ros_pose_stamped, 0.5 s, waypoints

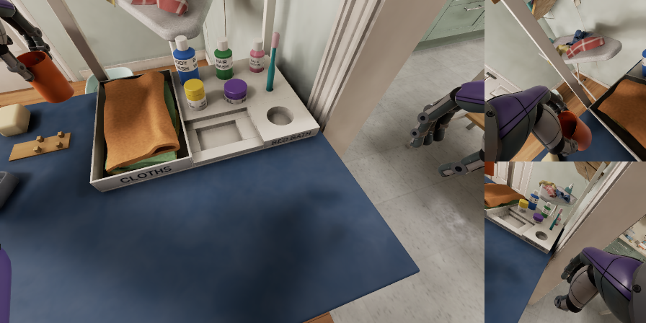R 405 -228 122, 0 0 -100, 94 35 0, 34, tips 15 22 124, 21 71 126, 4 71 125, -12 72 122. L 514 445 131, 0 0 -100, -96 -29 0, 49, tips 15 -13 125, 24 -77 125, 6 -76 125, -10 -41 57. Base. Head 8 56. Camera 198 10 356, 55 8 -83, 14 -99 0
right_pose: {position: {x: 0.4051, y: -0.2282, z: 0.1221}, orientation: {x: -0.570, y: -0.822, z: -0.001, w: 0.000}}
right_gripper: {position: 0.0338}
right_thumb: {thumb_x: 0.0149, thumb_y: 0.0223, thumb_z: 0.1244}
right_index: {index_x: 0.0209, index_y: 0.0709, index_z: 0.1256}
right_middle: {middle_x: 0.0039, middle_y: 0.0714, middle_z: 0.1255}
right_ring: {ring_x: -0.0122, ring_y: 0.0717, ring_z: 0.1217}
left_pose: {position: {x: 0.5139, y: 0.4454, z: 0.1314}, orientation: {x: 0.802, y: -0.598, z: 0.000, w: 0.001}}
left_gripper: {position: 0.0487}
left_thumb: {thumb_x: 0.0147, thumb_y: -0.0128, thumb_z: 0.1245}
left_index: {index_x: 0.0238, index_y: -0.0768, index_z: 0.1255}
left_middle: {middle_x: 0.0062, middle_y: -0.0763, middle_z: 0.1254}
left_ring: {ring_x: -0.0097, ring_y: -0.0414, ring_z: 0.0572}
base: {forward: 0.0000, left: 0.0000, turn_left: 0.000}
head: {pan: 0.138, tilt: 0.978}

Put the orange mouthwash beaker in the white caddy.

right_pose: {position: {x: 0.4051, y: -0.2281, z: 0.1230}, orientation: {x: -0.570, y: -0.822, z: -0.001, w: 0.000}}
right_thumb: {thumb_x: 0.0148, thumb_y: 0.0216, thumb_z: 0.1245}
right_index: {index_x: 0.0209, index_y: 0.0708, index_z: 0.1257}
right_middle: {middle_x: 0.0039, middle_y: 0.0716, middle_z: 0.1256}
right_ring: {ring_x: -0.0124, ring_y: 0.0712, ring_z: 0.1219}
left_pose: {position: {x: 0.4903, y: 0.4105, z: 0.1621}, orientation: {x: 0.742, y: -0.671, z: -0.002, w: 0.002}}
left_gripper: {position: 0.0342}
left_thumb: {thumb_x: 0.0159, thumb_y: -0.0315, thumb_z: 0.1224}
left_index: {index_x: 0.0227, index_y: -0.0674, index_z: 0.1242}
left_middle: {middle_x: 0.0062, middle_y: -0.0669, middle_z: 0.1231}
left_ring: {ring_x: -0.0108, ring_y: -0.0431, ring_z: 0.0557}
head: {pan: 0.138, tilt: 0.975}
